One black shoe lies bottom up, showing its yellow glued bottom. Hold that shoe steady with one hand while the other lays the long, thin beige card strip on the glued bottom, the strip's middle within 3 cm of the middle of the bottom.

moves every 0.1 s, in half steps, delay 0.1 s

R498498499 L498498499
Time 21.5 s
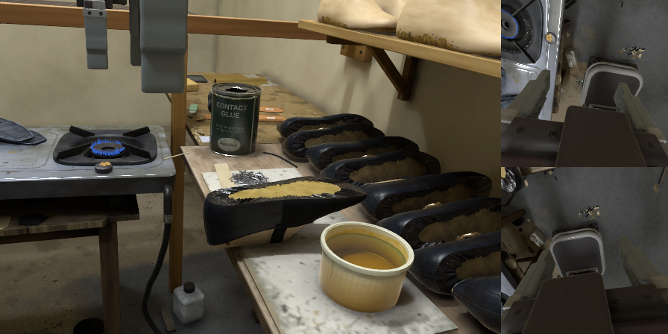C522 R481517337500600500531500405094e428426308 L441531424500600500531500405094e398425399

R498504499 L498504499
R498518499e502518501 L498518499e502518501
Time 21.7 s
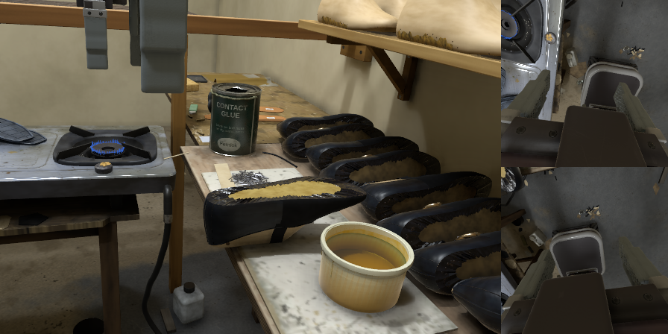C522 R481517337500600500531500405094e428426308 L441531424500600500531500405094e398425399

R498534499e502536501 L498534499e502536501
R498546499e502546501 L500546500e502546501
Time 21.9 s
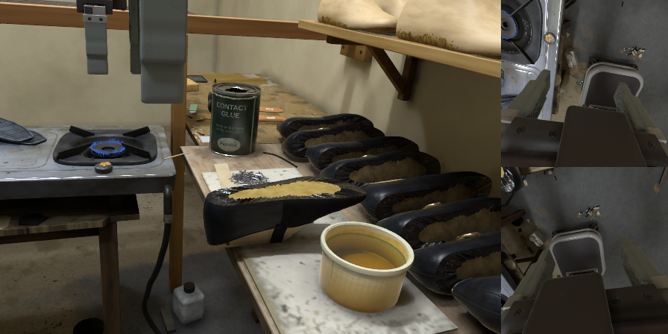C522 R481520337500600500531500405094e428427308 L441534424500600500531500405094e398427399

R500548500e503546502 L500548500e503546502
R498546499e502546501 L498546499e502544501
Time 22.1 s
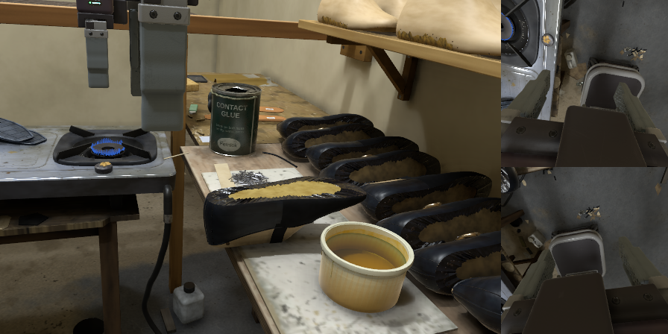C522 R481525337500600500531500405094e428432308 L441539424500600500531500405094e398431399

R498536499e498542499 L498536499e497540498
R498520499e497532498 L498520499e493532497
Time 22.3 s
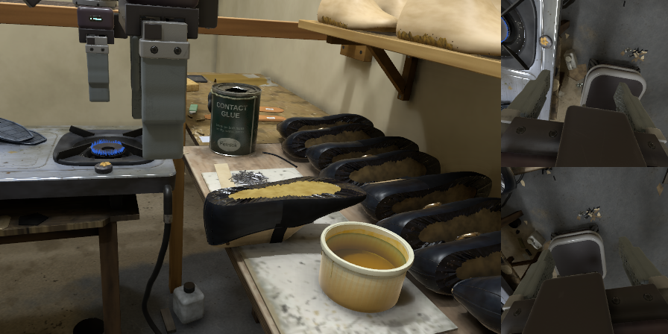C522 R481530337500600500531500405094e428437309 L441544424500600500531500405094e399436400

hold
hold
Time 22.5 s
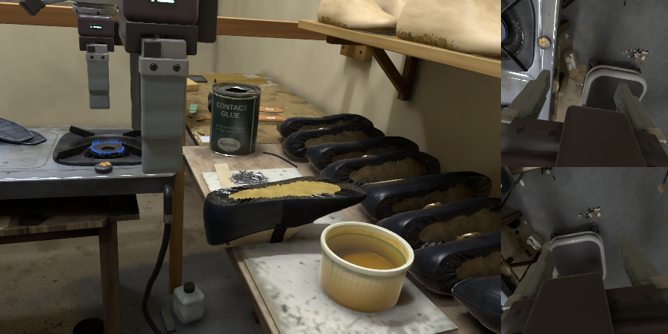C522 R481532337500600500531500405094e428441308 L441546424500600500531500405094e398440399

hold
hold
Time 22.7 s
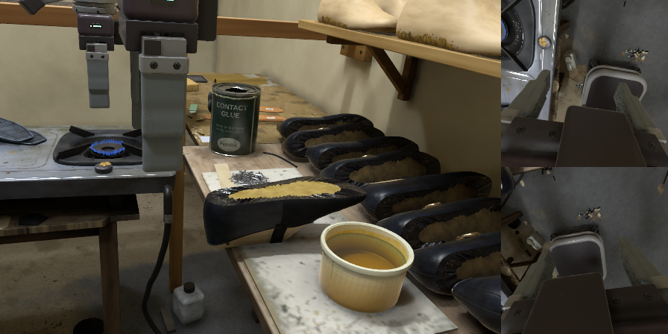C522 R481531337500600500531500405094e428441308 L441545424500600500531500405094e398440399

hold
R497508513502500494500
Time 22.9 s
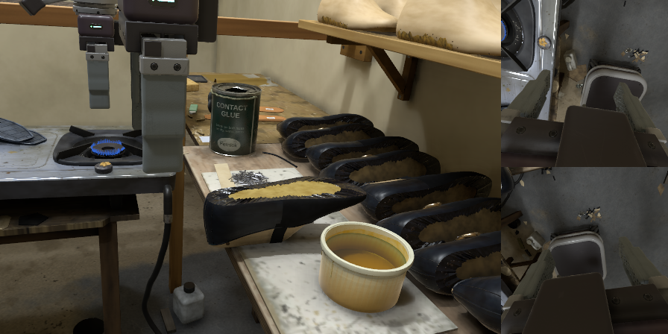C522 R481532337500600500531500405094e428441308 L441546424500600500531500405094e398440399

R496516527506500487500
R493518538507500482500
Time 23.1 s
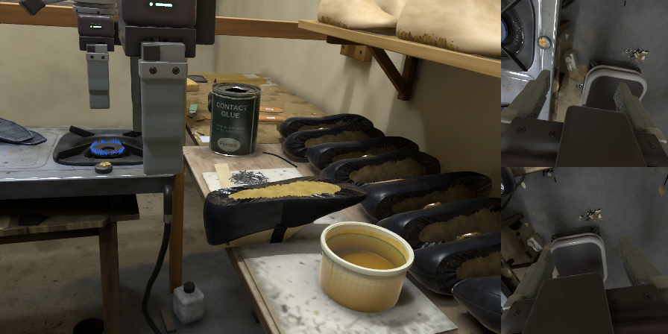C522 R481533340504600501531500405094e427441309 L441546424500600500531500405094e398440399

R493520541506500479500
R495522545507500478500
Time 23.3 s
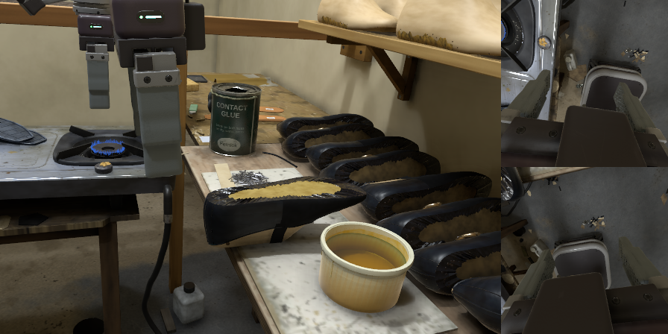C522 R481535343509600503531500405094e426441310 L441546424500600500531500405094e398440399

R494524549509500476500
R496526553508500473500
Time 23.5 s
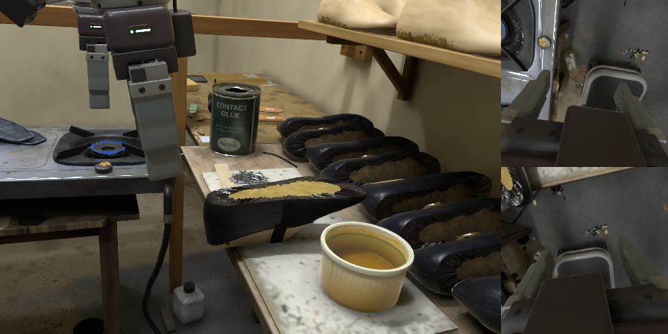C522 R480538348518598505531500405094e424441311 L441546424500600500531500405094e398440399

R495528557510500472500
R497530559511498470500
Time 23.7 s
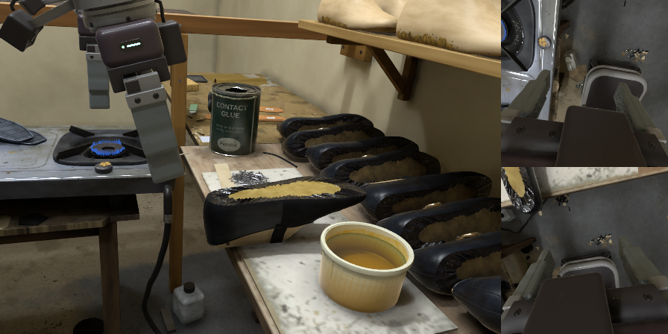C522 R480541354527596508530499405094e423442314 L441546424500600500531500405094e398440399

R497530559511498470500
R499530558512498472500
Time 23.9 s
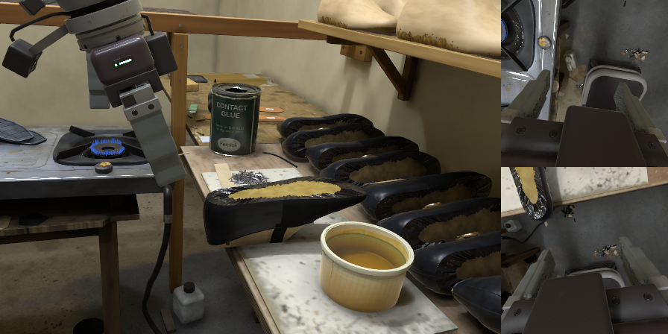C522 R480544360537592511531499405094e422444317 L441546424500600500531500405094e398440399

R501530560512498472500
R503532557512498469500
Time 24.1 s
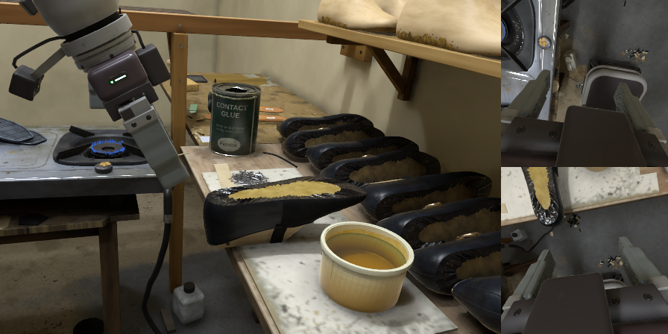C522 R480548366546588515531499405094e421448319 L441546424500600500531500405094e398440399

R507532552511500470500
R508532545511500473500
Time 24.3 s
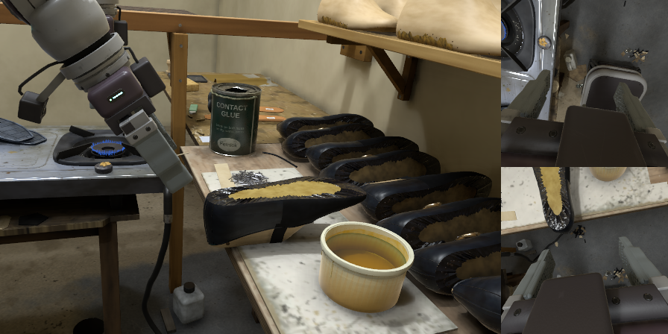C522 R481553374557580518531499405094e418459322 L441546424500600500531500405094e398440399

R509532540511498473500
R511530534510498475500
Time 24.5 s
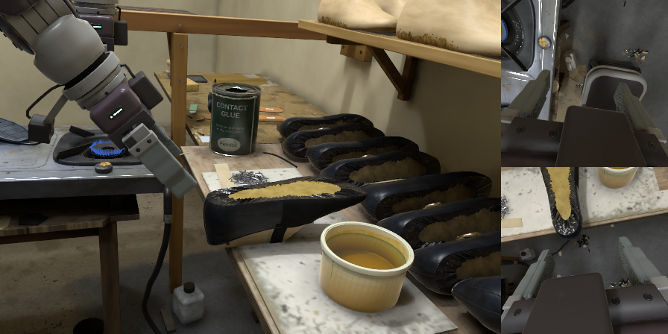C522 R482555377562576520531500405094e417463323 L441546424500600500531500405094e398440399

R512526530509498476500
R513522526508498481500e499550514
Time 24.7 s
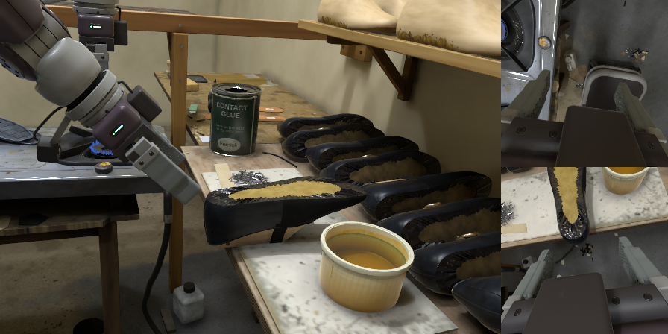C522 R483560382570568523532500405094e416473325 L441546424500600500531500405094e398440399

R512518520507498482500
R508510512e503522512
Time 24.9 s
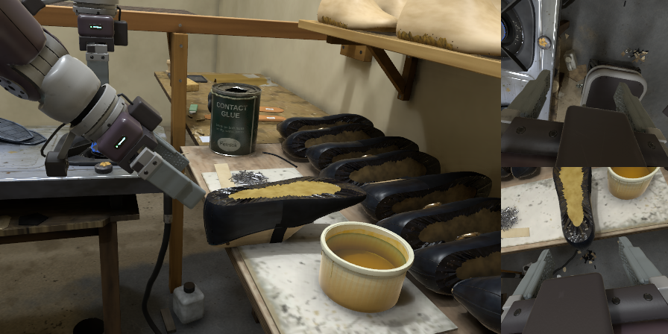C522 R484561384572564525532500405094e416476326 L441546424500600500531500405094e398440399

hold
hold
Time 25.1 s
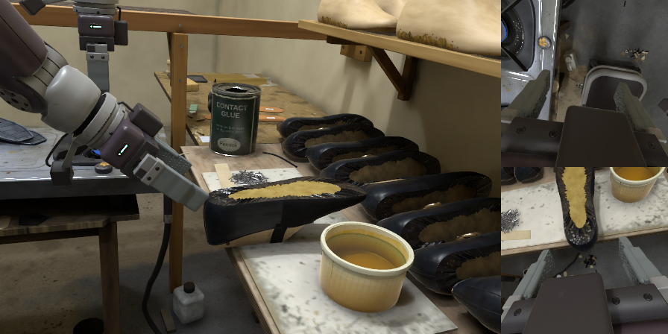C522 R485562385574562525532500405094e416478327 L441545424500600500531500405094e398440399

hold
R500498500
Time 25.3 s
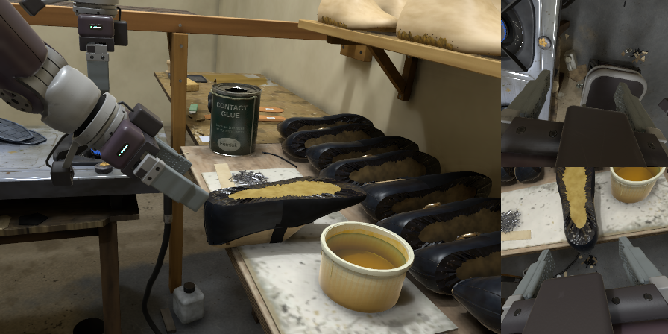C522 R485562385574562526533500405094e416478327 L441546424500600500531500405094e398440399

hold
R500500500502500497500
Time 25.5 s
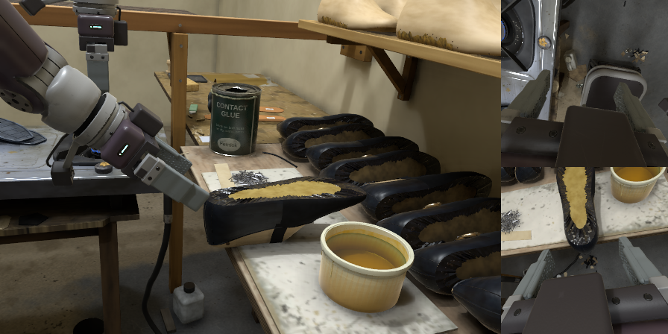C522 R485562385574562526533500405094e416478327 L441546424500600500531500405094e398440399

R503504502503500493500
R506510502503500490500e503520510
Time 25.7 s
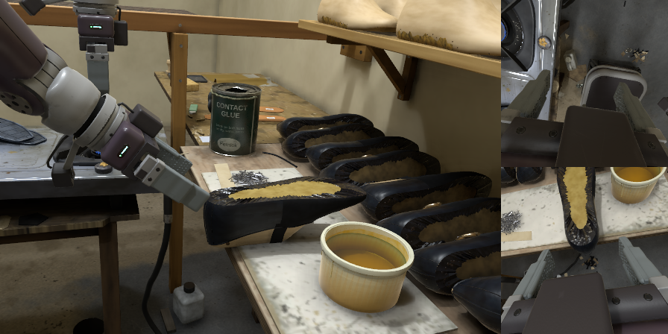C522 R485563385575560526533500405094e416479327 L441546424500600500531500405094e398440399

R507512503504502485500
R509514505505502484500e504530514
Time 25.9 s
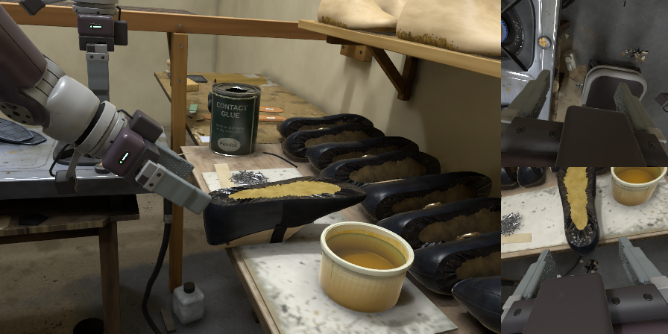C522 R486564385578557526532500405094e416481328 L441546424500600500531500405094e398440399

R512516504507500482500e506532515
R516518505508500481500e509536520
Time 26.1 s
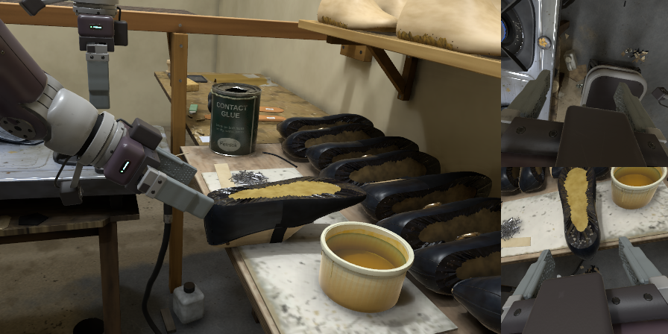C522 R487566386581552527532500405094e417484330 L441546424500600500531500405094e398440399

R521518509509500479500
R524520512508500481500
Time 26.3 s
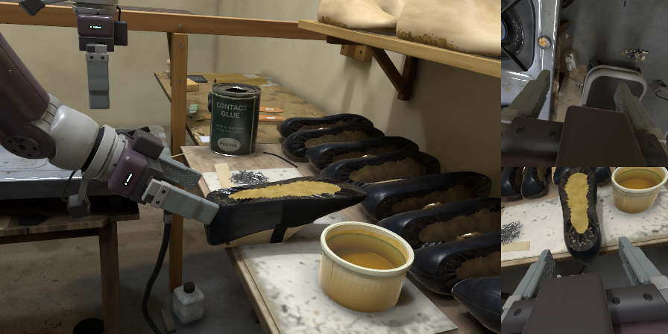C522 R489568387585545528531500405094e418488332 L441546424500600500531500405094e397441399

R528518512507500482500
R531516512505500484500
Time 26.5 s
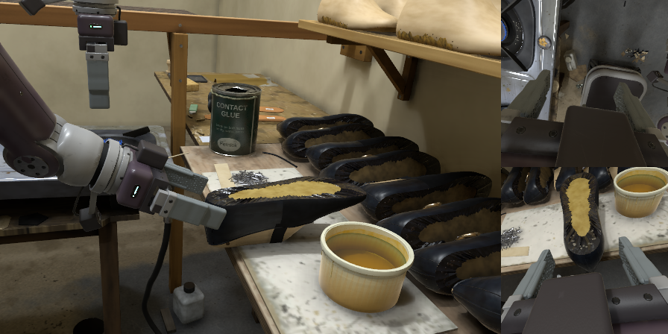C522 R492571388588539529531500405094e419493333 L441546424500600500531500405094e397441399

R532512511504500485500
R531510509503500490500
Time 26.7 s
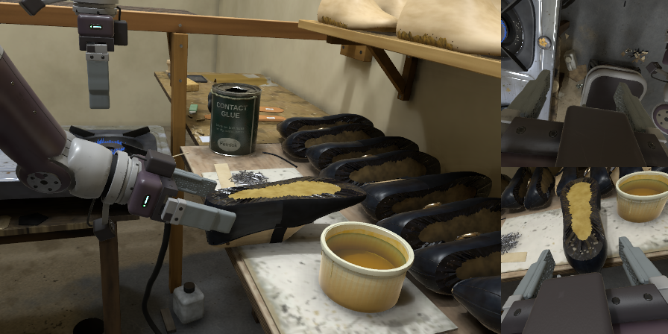C522 R496572390590533529531500405094e421498335 L441546424500600500531500405094e397441399

R529510508503500493500
R526508506e511532499 Le502498501
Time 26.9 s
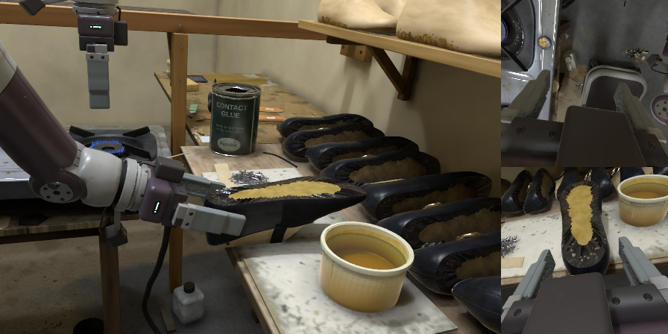C522 R499574391591530530531500405094e423502336 L441546424500600500531500405094e397441399

R522506505501500496500
R515502504
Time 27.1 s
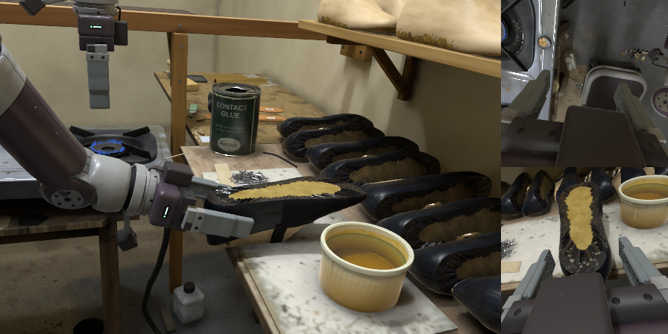C522 R502575392591528530531500405094e424507336 L441546424500600500531500405094e397441399

hold
hold
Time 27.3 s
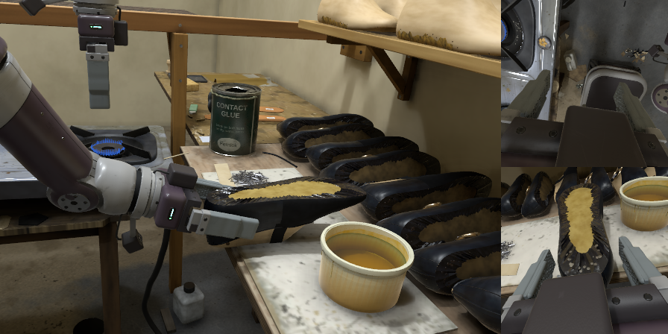C522 R503575392592527530531500405094e425508337 L441546424500600500531500405094e397441399

hold
hold
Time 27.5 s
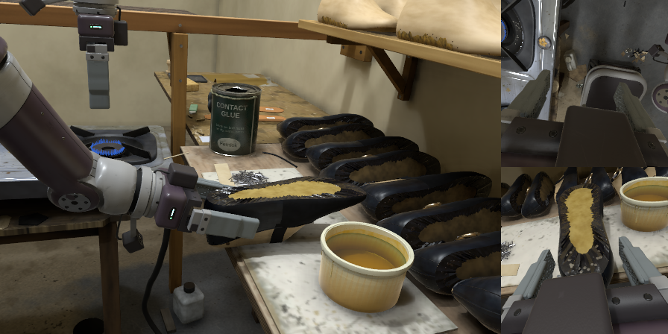C522 R503575392591527530531500405094e425508337 L441546424500600500531500405094e397441399

hold
R500496497
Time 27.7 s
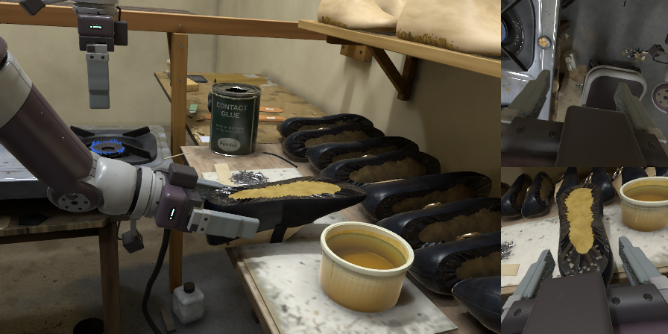C522 R503575392591527530531500405094e425508337 L441546424500600500531500405094e397441399

hold
hold
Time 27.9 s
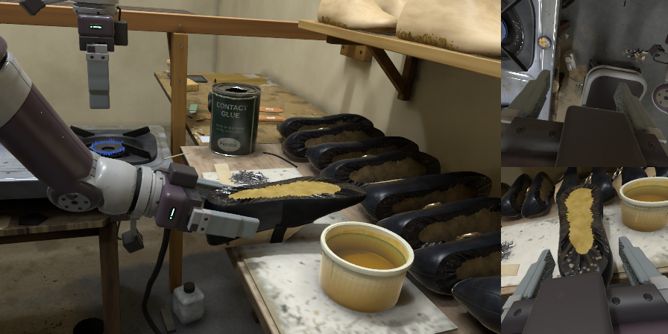C522 R503575392591527530531500405094e425508337 L441546424500600500531500405094e397441399

hold
R498498499500500500496
